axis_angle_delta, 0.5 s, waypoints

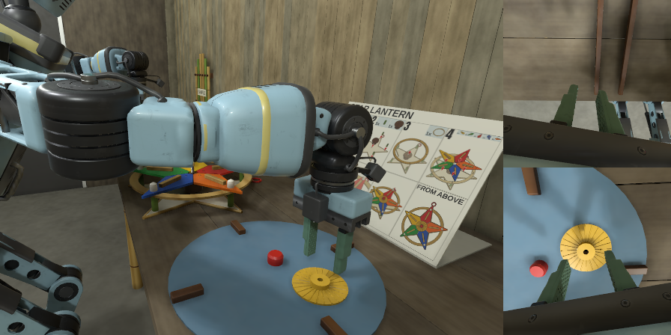R 563 -573 59, 0 -1 -100, 21 -98 1, 50. L 397 337 158, -1 0 -100, -20 -98 0, 28. Base. Camera 265 -899 338, 43 85 -30, 90 -44 3

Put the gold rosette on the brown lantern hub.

right position: -0.1 0.1 -4.1; gripper: 1.0
left position: 0.0 0.0 0.0
base: 0.0 0.0 0.0
